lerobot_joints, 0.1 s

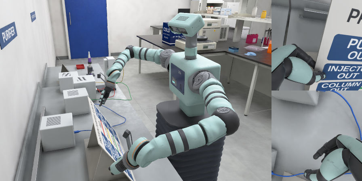R joints 75 70 -82 114 -123 53 -10, 515 -159 990, 52 75 -41, -4 -46 -89, 16, tips 12 19 104, 13 59 105, 5 36 62. L joints 44 86 -52 80 -66 61 -164, 497 404 1002, -12 -82 -56, -82 -24 52, 0, tips 13 -34 104, 14 -44 105, 6 -38 53. Torso joints 296. Base. Camera 585 1053 1582, -22 -89 -39, -97 23 1
{"right_j1.pos": 75.3, "right_j2.pos": 70.1, "right_j3.pos": -81.8, "right_j4.pos": 113.6, "right_j5.pos": -123.0, "right_j6.pos": 52.7, "right_j7.pos": -9.9, "right_grip.pos": 19, "right_thumb_x.pos": 12.4, "right_thumb_y.pos": 19.4, "right_thumb_z.pos": 104.1, "right_index_x.pos": 12.8, "right_index_y.pos": 59.3, "right_index_z.pos": 105.0, "right_middle_x.pos": 5.2, "right_middle_y.pos": 36.1, "right_middle_z.pos": 62.3, "left_j1.pos": 44.2, "left_j2.pos": 86.1, "left_j3.pos": -52.2, "left_j4.pos": 80.3, "left_j5.pos": -66.5, "left_j6.pos": 61.2, "left_j7.pos": -163.8, "left_grip.pos": 0, "left_thumb_x.pos": 13.2, "left_thumb_y.pos": -34.4, "left_thumb_z.pos": 104.4, "left_index_x.pos": 14.0, "left_index_y.pos": -44.5, "left_index_z.pos": 105.0, "left_middle_x.pos": 5.7, "left_middle_y.pos": -37.6, "left_middle_z.pos": 52.7, "t1.pos": 295.9, "forward.pos": 0.0, "left.pos": 0.0, "turn_left.pos": 0.0}

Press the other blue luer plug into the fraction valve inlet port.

{"right_j1.pos": 74.8, "right_j2.pos": 80.1, "right_j3.pos": -80.6, "right_j4.pos": 122.1, "right_j5.pos": -118.9, "right_j6.pos": 51.4, "right_j7.pos": -14.8, "right_grip.pos": 20, "right_thumb_x.pos": 12.5, "right_thumb_y.pos": 19.3, "right_thumb_z.pos": 104.1, "right_index_x.pos": 12.9, "right_index_y.pos": 59.2, "right_index_z.pos": 104.8, "right_middle_x.pos": 5.1, "right_middle_y.pos": 36.2, "right_middle_z.pos": 62.5, "left_j1.pos": 44.2, "left_j2.pos": 86.1, "left_j3.pos": -52.2, "left_j4.pos": 80.3, "left_j5.pos": -66.6, "left_j6.pos": 61.1, "left_j7.pos": -163.7, "left_grip.pos": 0, "left_thumb_x.pos": 16.5, "left_thumb_y.pos": -48.8, "left_thumb_z.pos": 98.6, "left_index_x.pos": 17.0, "left_index_y.pos": -29.3, "left_index_z.pos": 98.6, "left_middle_x.pos": 5.7, "left_middle_y.pos": -37.7, "left_middle_z.pos": 52.6, "t1.pos": 296.1, "forward.pos": 0.0, "left.pos": 0.0, "turn_left.pos": 0.0}
